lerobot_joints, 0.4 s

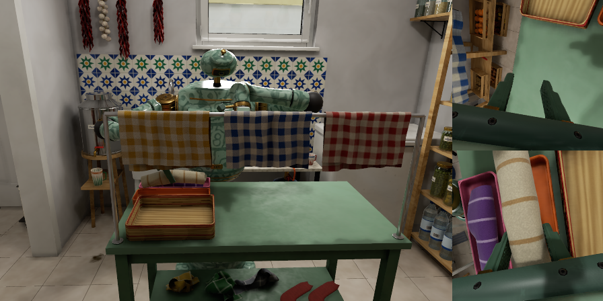R joints 77 54 -69 113 132 -103 -3, 417 -183 111, -18 36 -91, 98 6 -17, 47. L joints 111 31 -82 121 113 -120 39, 485 92 274, 57 1 -82, -82 0 -57, 43. Torso joints 300. Base. Camera 1602 -26 596, -95 5 -30, 4 100 2
{"right_j1.pos": 76.9, "right_j2.pos": 54.3, "right_j3.pos": -69.4, "right_j4.pos": 113.0, "right_j5.pos": 132.0, "right_j6.pos": -102.8, "right_j7.pos": -3.4, "right_grip.pos": 42, "left_j1.pos": 111.1, "left_j2.pos": 30.8, "left_j3.pos": -81.7, "left_j4.pos": 121.4, "left_j5.pos": 113.0, "left_j6.pos": -120.3, "left_j7.pos": 39.0, "left_grip.pos": 39, "t1.pos": 299.6, "forward.pos": 0.0, "left.pos": 0.0, "turn_left.pos": 0.0}

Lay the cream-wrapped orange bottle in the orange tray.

{"right_j1.pos": 73.1, "right_j2.pos": 55.4, "right_j3.pos": -69.1, "right_j4.pos": 112.0, "right_j5.pos": 128.9, "right_j6.pos": -100.7, "right_j7.pos": -7.4, "right_grip.pos": 37, "left_j1.pos": 111.1, "left_j2.pos": 30.8, "left_j3.pos": -81.7, "left_j4.pos": 121.4, "left_j5.pos": 113.0, "left_j6.pos": -120.3, "left_j7.pos": 39.0, "left_grip.pos": 39, "t1.pos": 299.6, "forward.pos": -0.1, "left.pos": -0.1, "turn_left.pos": 0.0}
